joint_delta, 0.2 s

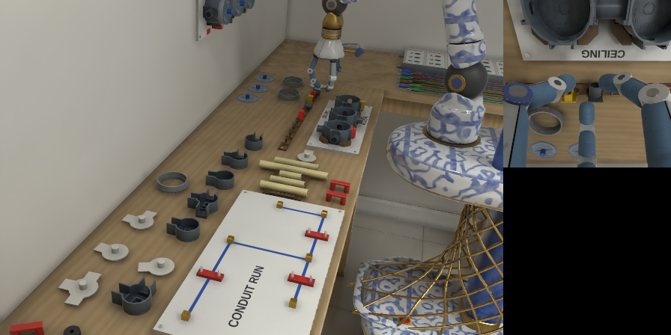R joints 29 15 18 113 -6 53 -66, 446 -89 95, -1 0 -100, 51 86 -1, 29, tips 0 -22 147, 19 11 147, -20 11 146. Torso joints 490. Base. Camera 255 1476 655, 22 -84 -49, -96 -28 5

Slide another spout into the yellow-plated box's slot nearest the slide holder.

R468565502432477503541499t500501500i499500500m501500500 B500500500
